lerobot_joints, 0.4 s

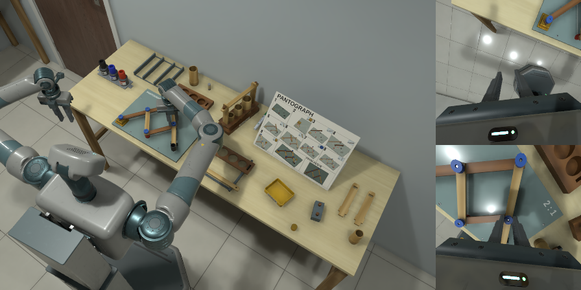R joints 87 2 -91 68 -92 87 -146, 668 78 64, 0 0 -100, 53 -85 0, 23. L joints 99 86 -81 129 101 -103 -115, 390 463 203, 0 1 -100, 35 -94 -1, 36. Torso joints 631. Base. Camera -230 -610 1534, 50 24 -83, 44 -90 0
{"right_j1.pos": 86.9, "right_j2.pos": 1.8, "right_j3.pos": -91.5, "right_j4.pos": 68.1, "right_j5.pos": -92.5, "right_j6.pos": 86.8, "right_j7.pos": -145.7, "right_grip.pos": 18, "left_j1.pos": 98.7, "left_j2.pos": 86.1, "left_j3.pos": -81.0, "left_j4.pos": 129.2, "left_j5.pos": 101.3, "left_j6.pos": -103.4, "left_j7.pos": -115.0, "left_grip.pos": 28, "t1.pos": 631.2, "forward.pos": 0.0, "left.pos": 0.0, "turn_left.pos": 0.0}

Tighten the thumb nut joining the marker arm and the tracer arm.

{"right_j1.pos": 86.6, "right_j2.pos": 1.7, "right_j3.pos": -91.0, "right_j4.pos": 67.5, "right_j5.pos": -92.5, "right_j6.pos": 87.2, "right_j7.pos": -116.1, "right_grip.pos": 9, "left_j1.pos": 98.7, "left_j2.pos": 86.0, "left_j3.pos": -81.0, "left_j4.pos": 129.2, "left_j5.pos": 101.3, "left_j6.pos": -103.4, "left_j7.pos": -115.0, "left_grip.pos": 28, "t1.pos": 631.1, "forward.pos": 0.0, "left.pos": 0.0, "turn_left.pos": 0.0}
